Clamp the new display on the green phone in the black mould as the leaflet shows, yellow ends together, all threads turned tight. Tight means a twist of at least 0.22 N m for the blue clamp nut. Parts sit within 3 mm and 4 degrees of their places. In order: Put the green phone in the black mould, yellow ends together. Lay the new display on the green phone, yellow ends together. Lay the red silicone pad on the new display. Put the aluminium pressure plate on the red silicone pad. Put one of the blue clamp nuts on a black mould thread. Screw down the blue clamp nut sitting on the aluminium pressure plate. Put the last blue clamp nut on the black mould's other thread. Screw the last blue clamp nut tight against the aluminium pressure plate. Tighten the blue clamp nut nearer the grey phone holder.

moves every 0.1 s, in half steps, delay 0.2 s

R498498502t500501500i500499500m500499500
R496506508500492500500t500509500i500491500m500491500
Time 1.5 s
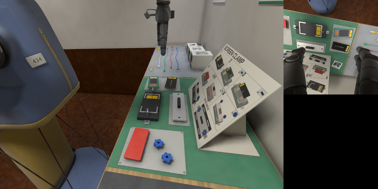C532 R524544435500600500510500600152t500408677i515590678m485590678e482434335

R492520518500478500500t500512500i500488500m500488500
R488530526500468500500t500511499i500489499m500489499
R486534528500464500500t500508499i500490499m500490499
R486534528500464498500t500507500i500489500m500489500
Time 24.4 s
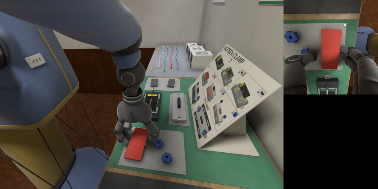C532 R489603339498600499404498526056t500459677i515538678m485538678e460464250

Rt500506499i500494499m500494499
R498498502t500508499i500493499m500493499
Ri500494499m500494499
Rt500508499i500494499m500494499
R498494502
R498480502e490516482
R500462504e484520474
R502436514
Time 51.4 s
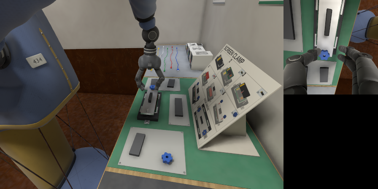C532 R503592419494600501401494510053t500458678i515533678m485533678e497463319

R472500542498490500500t500508499
R501498558500490500500t500506499
R529500558500488502500
R548502537500488502500
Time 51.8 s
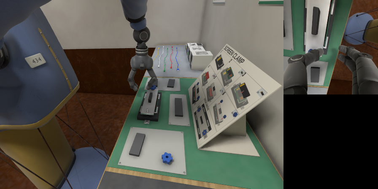C532 R495592422495600500400495504043t500468676i515534678m485533678e496462322

R554502511502490500500t500493502e502502510
R544500479502492500500t500492502
R531498456500492500500t500491502
R522498464t500494501
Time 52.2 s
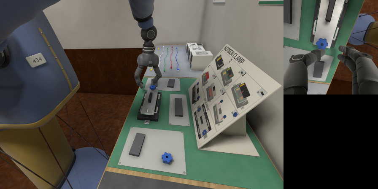C532 R504592429494600500400494496041t500470676i515533678m485533678e498462329

R520498484
R514498500500500498500t500500499
Rt500502499
Rt500503500
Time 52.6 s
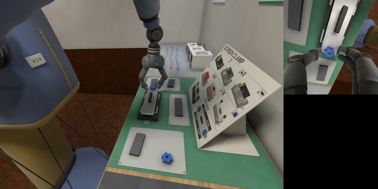C532 R509592423493600500400493493049t500462677i515533678m485533678e497462324

Rt500502500
R498494500
R500476490500498500500
R500458472500494500500
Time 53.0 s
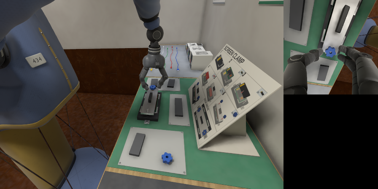C532 R510592423494600500400494493046t500465677i515533678m485533678e497462324

R501462438500482500500e475470446
R499478410500470500500e469470428
R501490396500464500500
R501498392498464500500
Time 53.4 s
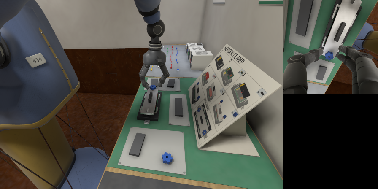C532 R510586413494600499401494484046t500465677i515533678m485533678e493457317

R503500394498464500500
R501500396498464500500e463488424
R501500394498464500500e459486426
R501498394498464500500e457488423
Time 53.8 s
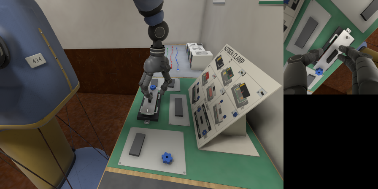C532 R511586389495600498410494457046t500465677i515533678m485533678e486453299

R501500394498464500500e457496423
R503500396498464500500e457498427
R503500396498464500500e453498427
R501498394498464500500e449498427
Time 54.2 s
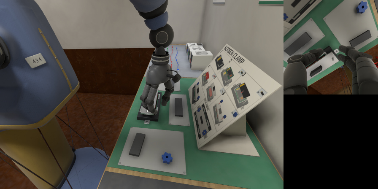C532 R512586365496600496425494435046t500465677i515533678m485533678e476450281

R501500394498464500500e453522417
R503500394498464500500e453542407
R503508394498464500500e451538415
R501518404498468500500e455524435
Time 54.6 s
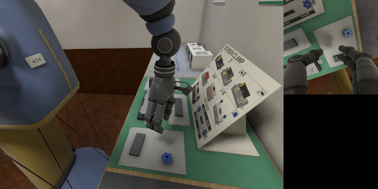C532 R513586342497600495445494417046t500465677i515533678m485533678e465451264

R501526432498478500500e472520460
R500532466498488500500
R500520490
R498506500
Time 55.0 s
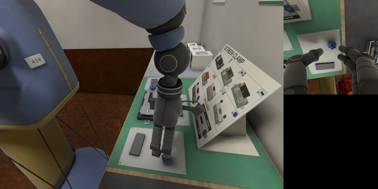C532 R513591323497600495463494407046t500465677i515533678m485533678e456458250

hold
hold
R500522500e510534488
R504544500e518562480
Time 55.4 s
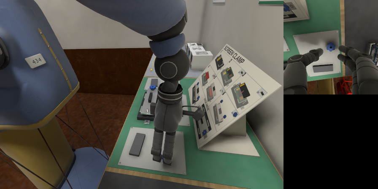C532 R513593323498600494464494407046t500465677i515533678m485533678e456459249

R504544498e516556484
R502528500500500498500
R498512504
R496502504
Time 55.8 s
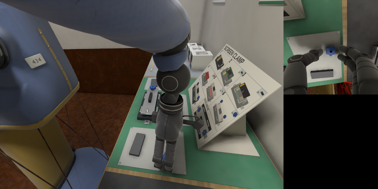C532 R514602322497600494464494407046t500465677i515533678m485533678e459468247

hold
hold
Rt500504500i500495500m500496500
Rt500512500i500487500m500488500
Rt500512500i500487500m500488500
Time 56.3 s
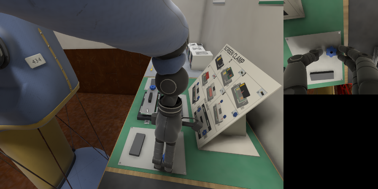C532 R514603322498600494464494407046t500465677i515533678m485533678e459469247

Rt500512500i500488500m500488500
Rt500503499i500497499m500498499
Rt500510496i500492496m500494497
Rt500517492i500486494m500488495
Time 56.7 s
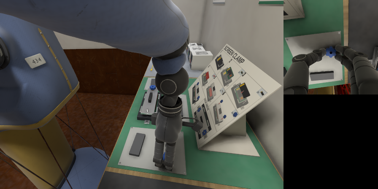C532 R514603322498600494464494407025t500475677i515523679m485523679e459469247

Rt500520491i500484494m500486495
Rt500521492i500483494m500485495
Rt500520492
R498494502
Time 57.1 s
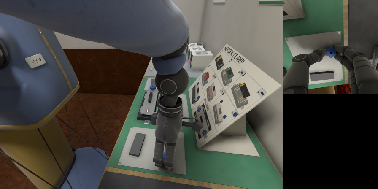C532 R514603322498600494464494407022t500477676i515522678m485522677e459469247

R498482502
R498466502
R498446504500496500500
R496430510500488500500
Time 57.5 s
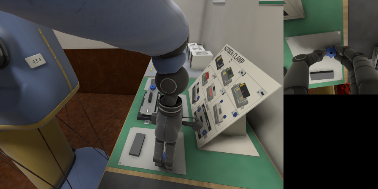C532 R514602322498600494464494407022t500478676i515522678m485522677e459469247

R494430520498478500500e488460512
R490442532498470500500e496460520
R487458546500466502500e508470524
R485474554500466502500e516480526
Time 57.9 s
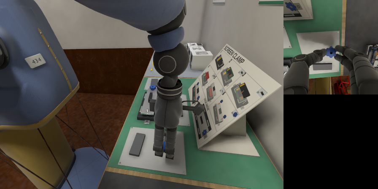C532 R513589324499600494472494404022t500478676i515522678m485522677e455461247

R483486560500466500500e522484532
R481494562500466500500
R481494564500464500500
R481496564500464500500
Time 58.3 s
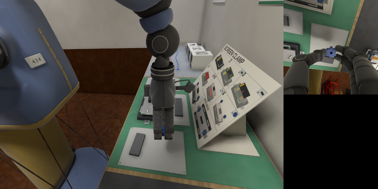C532 R511583335500600494498494400022t500478676i515522678m485522677e458455254

R481498562500466500500
R481498564502466500500e524490536
R481496564502464500500
R481496562500466500500
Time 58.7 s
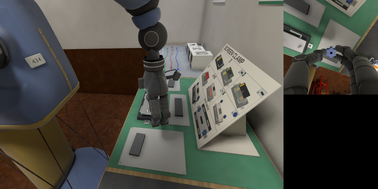C532 R507583348502600493524493403022t500478676i515522678m485522677e464452263

R481498562500466502500
R481498564500466502500
R481500566500470500500
R481504564502478500500e525498546
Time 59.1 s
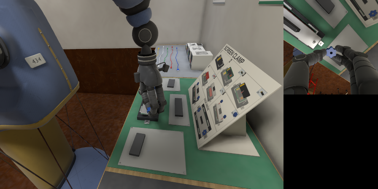C532 R503582361503600494548493413022t500478676i515522678m485522677e470449273

R485514554502488500500
R490522538
R494516518
hold
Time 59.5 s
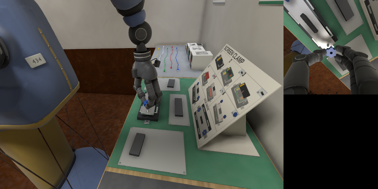C532 R500584374504600495562494422022t500478676i515522678m485522677e476448284

hold
R498498502
hold
hold
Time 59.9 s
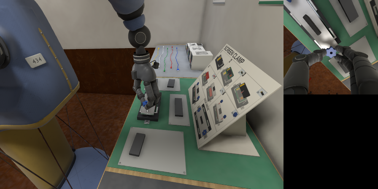C532 R499587376504600495562494422022t500478676i515522678m485522677e478450286

R502510502
R504522502
R502522500
R500516502500506500500
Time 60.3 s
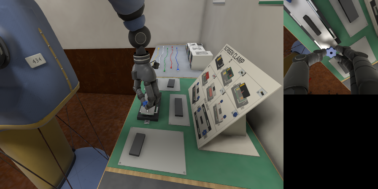C532 R500588377504600495562494422022t500478676i515522678m485522677e479451286

R498508502500538500500
R500502502500572500500e508514500
R500498502500590500500
R500498502500592500500
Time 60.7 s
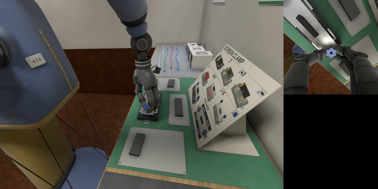C532 R500592376503600495553494415022t500478676i515522678m485522677e481455286

R500498502500592500500e504520490
R500498500500586500500
R500498502500554500500
R498498502500520500500
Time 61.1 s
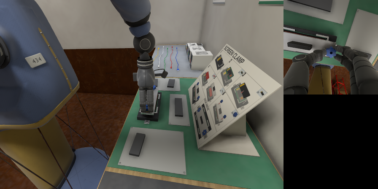C532 R500592376499600494488494401022t500478676i515522678m485522677e482457285

hold
hold
Rt500514495i500487496m500489497
Rt500505499i500495499m500496499
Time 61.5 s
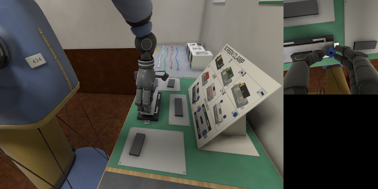C532 R500592376498600495464494407022t500478676i515522678m485522677e483459284

Rt500499500i500501500m500501500
R498498502t500498500i500502500m500502500
Rt500497500i500503500m500503500
Rt500497500i500504500m500504500
Rt500491500i500510500m500509500
Ri500508500
hold
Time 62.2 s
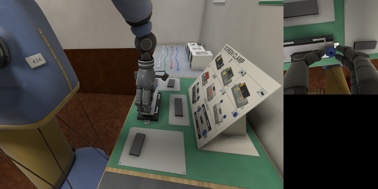C532 R500592376498600495464494407031t500473676i515526678m485526678e483459284

hold
hold
hold
R494494492
R494490478
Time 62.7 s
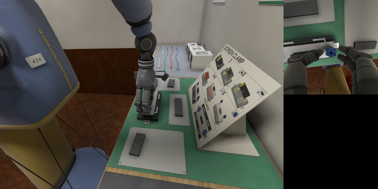C532 R500592376498600495464494407045t500466676i515533678m485533678e483459284

R506492462498496500500
R521496450498492500500
R511498444500492500500e471498454
R487498448500492500500t500509499e469496454
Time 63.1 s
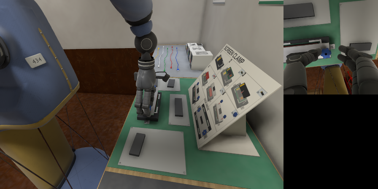C532 R501591371498600495466494406051t500459677i515533678m485533678e480459280

R460498470498490500500t500510499e480500470
R444500499498488500500t500510499e494502490
R450498533498488500500e512498518
R463498554498488500500e526496540
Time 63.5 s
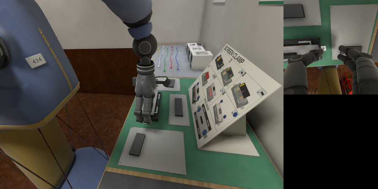C532 R498591361499600495471494404043t500468676i515533678m485533678e474458272

R489500560500488502500t500497501e529500546
R515502552500490502500t500494501
R540500526500490500500t500492501
R556498501500490500500t500492501
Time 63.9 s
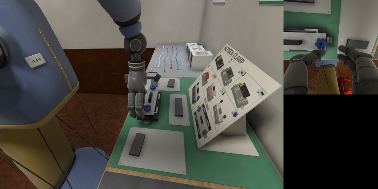C532 R493591371499600494479494402038t500473675i515533678m485533678e478457279

R554498471500492500500t500496501
R541500452500492498500t500501500
R513498446500492498500t500505499e473502454
R485498452500490500500t500509499e472498458
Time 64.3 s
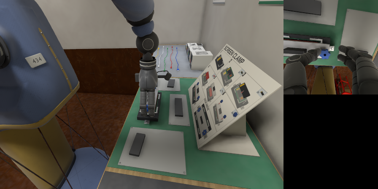C532 R503591370499600494486494401053t500458678i515533678m485533678e480458281

R456498475500488500500t500511498e480498474
R438500503498488500500t500510498
R446500535498488500500
R463500554498488500500t500498501
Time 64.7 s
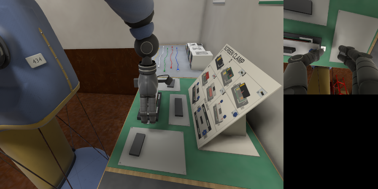C532 R500591361500600495492495400041t500469676i515533678m485533678e475457272

R493502556500488502500t500495502
R521500548500488502500t500493502
R546500523500490500500t500493502
R558498499500492498500t500495501e502504502
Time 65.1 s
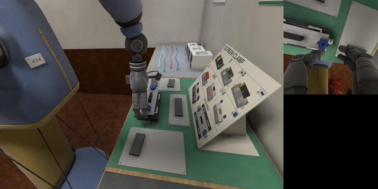C532 R495591371500600494500494400040t500471676i515533678m485533678e478456280

R554498471500492500500t500499500e490502478
R539498452500490500500e482506464
R511498448500490498500t500507499e475502454
R478500458500490498500t500510499e474502458
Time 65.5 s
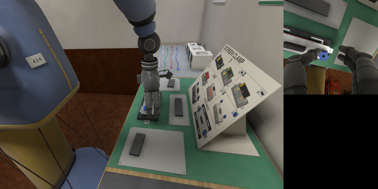C532 R506591369500600494507494400054t500457678i515533678m485533678e480457281

R448500479498490500500t500511498
R434500507498488500500t500506499
R446498535498486500500t500499500
R465500552498488502500t500496501
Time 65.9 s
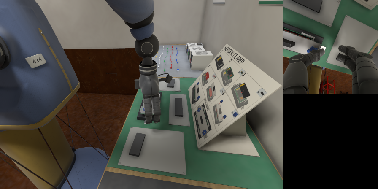C532 R501591362501600495513495401040t500471675i515533678m485533678e475456273

R497502554500490502500t500494502
R527502544500490500500t500493502
R550500521500490500500t500493502e512500518
R562498497500490500500t500496501
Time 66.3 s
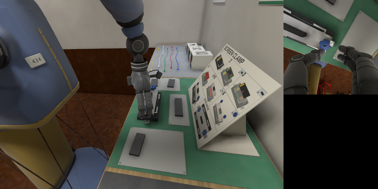C532 R496592371501600494521494402042t500469676i515533678m485533678e478456280

R554496471500490500500
R537498454500492498500t500505499
R505498452500492498500t500508498
R472498460498490498500t500511498
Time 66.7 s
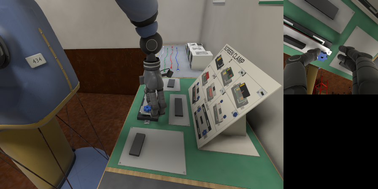C532 R508592369501600495528495404054t500456678i515533678m485533678e479456282

R442500481498486500500t500509498
R432500509498486500500t500502500e496494498
R448500535498488500500e512494524
R471500552498488500500t500495501e522494536
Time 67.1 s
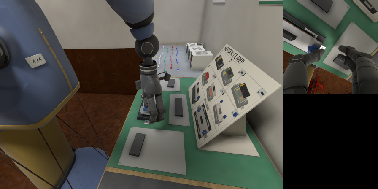C532 R502592363502600495534494406039t500472675i515533678m485533678e475456274

R503502552500490502500t500494502e526502540
R527500546500492502500t500493502
R522500536500494500500t500494501
R504500528
